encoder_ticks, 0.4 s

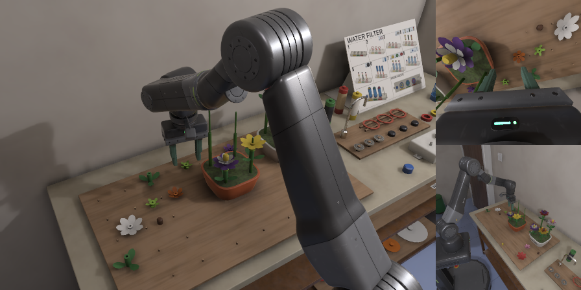R joints -31 44 72 -1 63 23, 584 238 156, 3 0 -100, -15 99 -1, 55. Torso joints 456. Base. Camera -200 301 794, 78 -15 -60, -19 -98 0
1693,2546,2868,2036,2761,2311,55,456,0,0,2048

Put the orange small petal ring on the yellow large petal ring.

1665,2642,2851,2046,2693,2379,55,456,0,0,2048
